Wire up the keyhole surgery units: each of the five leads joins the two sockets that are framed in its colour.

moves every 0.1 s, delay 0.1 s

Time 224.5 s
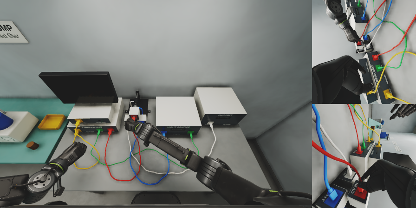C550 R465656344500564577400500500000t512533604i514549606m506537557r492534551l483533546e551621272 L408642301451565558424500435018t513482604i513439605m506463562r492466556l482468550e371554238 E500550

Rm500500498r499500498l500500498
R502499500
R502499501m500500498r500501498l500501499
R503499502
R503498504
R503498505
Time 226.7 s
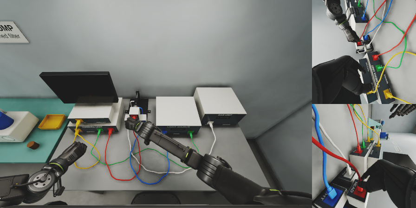C550 R466656346499564576400499499000t514534604i514549606m506538553r491536547l482535543e551620274 L408642301451564559424500435018t513482604i513439605m506463562r492466556l482468550e371554239 E500550

R504501514
hold
hold
hold
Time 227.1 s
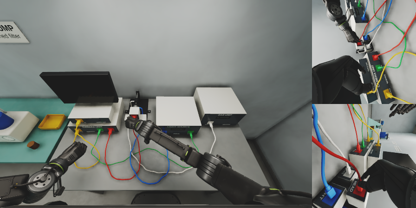C550 R466656348499565576400499499000t514534604i515549606m506538553r491536547l482535543e551619276 L408642301451564559424500435018t513482604i513439605m506463562r492466556l482468550e371554240 E500550

hold
hold
R503500506
R502500502
R502499499
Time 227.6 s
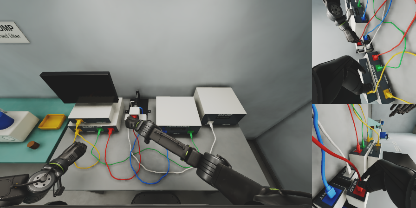C550 R466656348499565576400499499000t515534604i515549606m506538553r491536547l482535543e551619276 L409642301451564559424500435018t513482604i513439605m506463562r492466556l482468550e372554240 E500550

R502499498
R502499497
Ri505470484
R502499499t501518492i503479490m500500502r500500501l500500501
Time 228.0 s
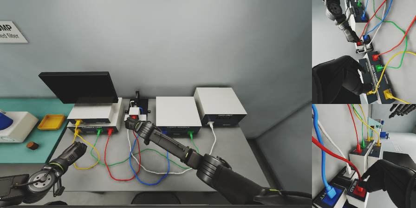C550 R466656346500564577400500500000t514534604i514549606m506538553r491536547l482535543e551620273 L408643301451565558424500435018t513482604i513439605m506463562r492466556l482468550e371554238 E500550

Rt500498498i500497497m500498504r501498503l501499505
R502498499t499484500i499510499m499499506r500498507l501499504
R502496497t499482501i499513500m499499507r500499506l501498505
R501491490t499485501i499513500l500499503
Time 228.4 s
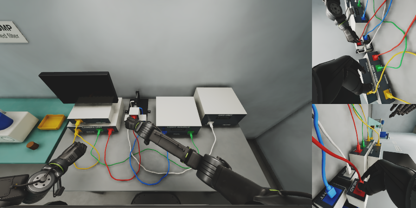C550 R466655346500564577400500500006t513526604i513554605m505537558r492534552l482534547e551620273 L408642301451565558424500435018t513482604i513439605m506463562r492466556l482468550e371554238 E500550

R500485482t500494500i500505500r500500502
R500476472m500500501l500500501
R502467464i500499500
R508460459
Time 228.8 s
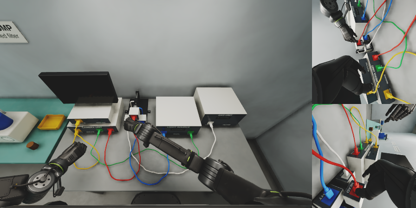C550 R466650340500564577400499500020t513517604i513563605m505536562r492534555l482533550e552621270 L408642301451565558424500435018t513482604i513439605m506463562r492466556l482468550e371554238 E500550

R517458458t500499500i499500500
R534467463500502500500
R551479470500504500500
R563491477500507500500
